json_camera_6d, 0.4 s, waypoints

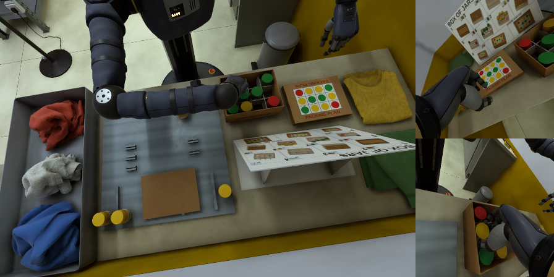R 87 -166 732, 7 25 97, 39 -90 20, 24, tips 15 19 124, 15 72 125, 6 45 63, -10 43 56, -22 42 51. L 416 -321 673, 6 27 96, -16 -95 28, 13, tips 15 -27 124, 15 -66 125, 7 -44 74, -10 -40 66, -22 -39 59. Base. Camera 733, -6 -28 -96
{"right": {"position": [0.087, -0.166, 0.732], "rotation": [-0.919, -0.360, 0.160, 0.388, -0.899, 0.205], "gripper": 0.024, "thumb": [0.015, 0.019, 0.124], "index": [0.015, 0.072, 0.125], "middle": [0.006, 0.045, 0.063], "ring": [-0.010, 0.043, 0.056], "little": [-0.022, 0.042, 0.051]}, "left": {"position": [0.416, -0.321, 0.673], "rotation": [-0.986, 0.166, 0.011, -0.156, -0.947, 0.280], "gripper": 0.013, "thumb": [0.015, -0.027, 0.124], "index": [0.015, -0.066, 0.125], "middle": [0.007, -0.044, 0.074], "ring": [-0.010, -0.040, 0.066], "little": [-0.022, -0.039, 0.059]}, "base": [0.000, 0.000, 0.000]}

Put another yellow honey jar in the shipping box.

{"right": {"position": [0.086, -0.169, 0.720], "rotation": [-0.914, -0.371, 0.164, 0.400, -0.893, 0.206], "gripper": 0.032, "thumb": [0.016, 0.012, 0.124], "index": [0.015, 0.079, 0.125], "middle": [0.006, 0.044, 0.063], "ring": [-0.010, 0.042, 0.056], "little": [-0.022, 0.042, 0.051]}, "left": {"position": [0.416, -0.321, 0.673], "rotation": [-0.986, 0.167, 0.007, -0.159, -0.951, 0.267], "gripper": 0.012, "thumb": [0.015, -0.027, 0.124], "index": [0.015, -0.066, 0.125], "middle": [0.007, -0.044, 0.074], "ring": [-0.010, -0.041, 0.065], "little": [-0.022, -0.039, 0.059]}, "base": [0.000, 0.000, 0.001]}
